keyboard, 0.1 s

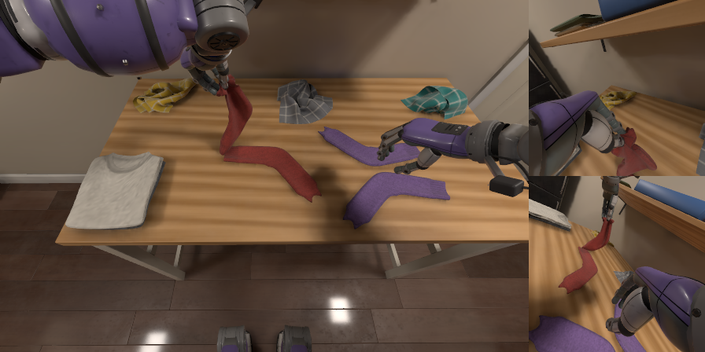R 274 375 278, -11 98 14, -63 -18 76, 26, tips 15 26 124, 21 67 125, 4 68 125, -12 68 122. L -97 292 438, 19 94 28, 82 0 -57, 0, tips 13 -37 124, 22 -49 125, 2 -48 125, -12 -47 122. Base. Head 0 57. Camera 1308, 0 84 54, 100 0 0

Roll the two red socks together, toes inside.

L> d4 f4 s3
